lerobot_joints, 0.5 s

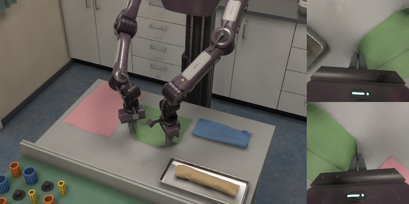R joints 36 5 -39 42 -51 -57 33, 531 -86 853, 2 1 -100, 70 -71 1, 5. L joints 57 5 -90 34 -59 -16 69, 540 94 854, 2 0 -100, -71 -70 -1, 5. Torso joints 944. Base. Camera 1696 567 2069, -71 -33 -62, -42 91 -1
{"right_j1.pos": 36.1, "right_j2.pos": 5.1, "right_j3.pos": -38.7, "right_j4.pos": 42.3, "right_j5.pos": -50.7, "right_j6.pos": -57.4, "right_j7.pos": 32.6, "right_grip.pos": 5, "left_j1.pos": 56.5, "left_j2.pos": 5.2, "left_j3.pos": -89.6, "left_j4.pos": 33.7, "left_j5.pos": -58.7, "left_j6.pos": -16.1, "left_j7.pos": 68.5, "left_grip.pos": 5, "t1.pos": 943.6, "forward.pos": 0.0, "left.pos": 0.0, "turn_left.pos": 0.0}

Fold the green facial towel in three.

{"right_j1.pos": 35.6, "right_j2.pos": 5.0, "right_j3.pos": -39.3, "right_j4.pos": 42.6, "right_j5.pos": -50.2, "right_j6.pos": -57.5, "right_j7.pos": 32.7, "right_grip.pos": 1, "left_j1.pos": 56.0, "left_j2.pos": 5.3, "left_j3.pos": -89.6, "left_j4.pos": 34.3, "left_j5.pos": -58.3, "left_j6.pos": -16.5, "left_j7.pos": 68.8, "left_grip.pos": 2, "t1.pos": 943.0, "forward.pos": -0.1, "left.pos": 0.0, "turn_left.pos": 0.0}
